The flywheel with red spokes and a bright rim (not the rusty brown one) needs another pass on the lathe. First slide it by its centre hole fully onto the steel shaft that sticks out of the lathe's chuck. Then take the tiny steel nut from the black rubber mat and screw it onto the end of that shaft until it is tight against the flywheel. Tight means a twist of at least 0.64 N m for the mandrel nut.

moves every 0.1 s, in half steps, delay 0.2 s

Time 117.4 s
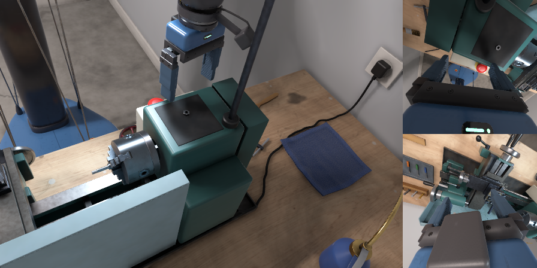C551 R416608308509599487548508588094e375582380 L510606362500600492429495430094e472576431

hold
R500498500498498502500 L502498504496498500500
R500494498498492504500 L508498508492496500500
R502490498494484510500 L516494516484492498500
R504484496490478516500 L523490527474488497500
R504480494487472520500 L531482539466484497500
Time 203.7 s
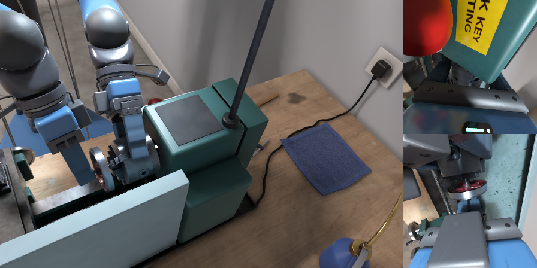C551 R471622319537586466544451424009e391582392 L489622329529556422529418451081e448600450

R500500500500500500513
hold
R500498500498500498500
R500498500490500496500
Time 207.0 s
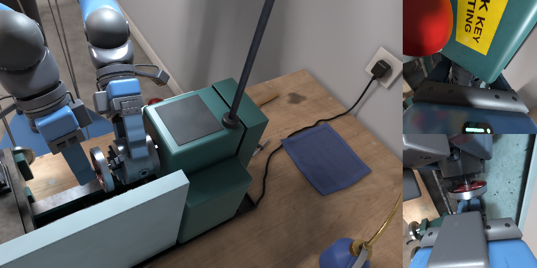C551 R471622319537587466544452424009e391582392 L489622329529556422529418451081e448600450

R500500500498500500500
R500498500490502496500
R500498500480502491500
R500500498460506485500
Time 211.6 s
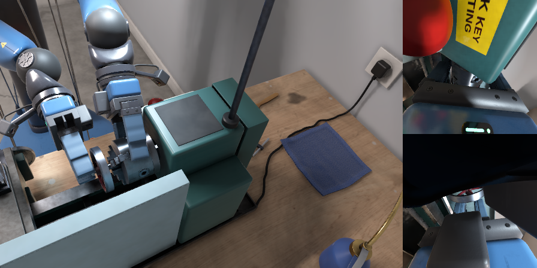C551 R471621318551520417510402482022e376601413 L489622329529556422529418451081e448600450

R498498500500500500478
R498498500502500502500
R498500498508500506500
R500500498518500508500
R500500498530500515500
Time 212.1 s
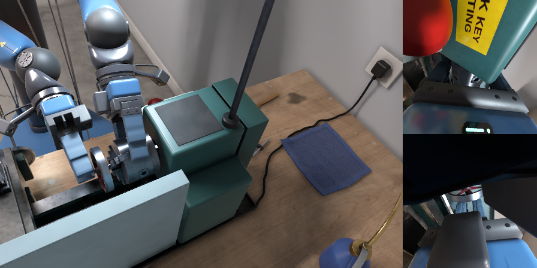C551 R471621318551524417512403480010e376601413 L489622329529556422529418451081e448600450

R500502498539498521500
R500502498545494525500
R500504498559492528500
R500504500569490530500
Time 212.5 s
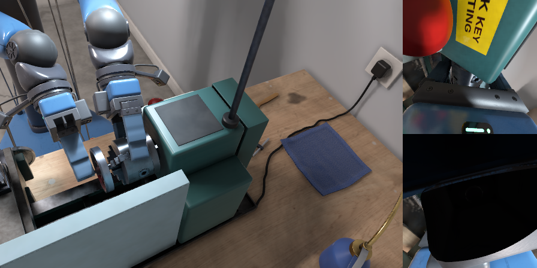C551 R471622318547552429526415455009e380597408 L489622329529556422529418451081e448600450

R500504502563490526500
R500502502546494519500
R500500500524498509500
R500500500508500502500
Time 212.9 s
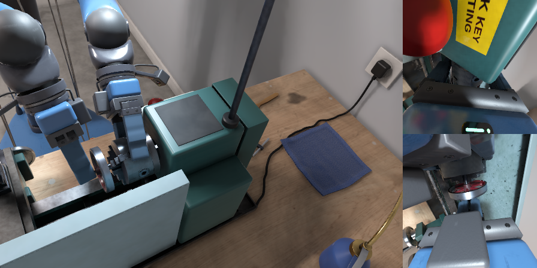C551 R471622319538585463543448426009e390583394 L489622329529556422529418451081e448600450

hold
hold
R500500500500500500513
R500500500498500498500
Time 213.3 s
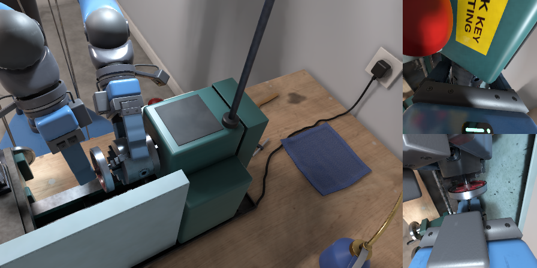C551 R471622319537587466544451424009e391582392 L489622329529556422529418451081e448600450

R500498500492500496500
R500498500480502493500
R500500498460506485500
R500500498443508477500
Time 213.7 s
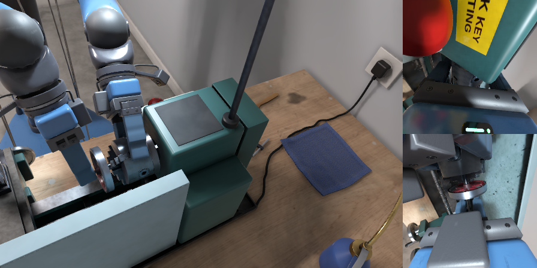C551 R471622319539583459542445428022e389585395 L489622329529556422529418451081e448600450

R500496498437510472500
R500494498439508470500
R500496500445506473500
R500498500457504477500
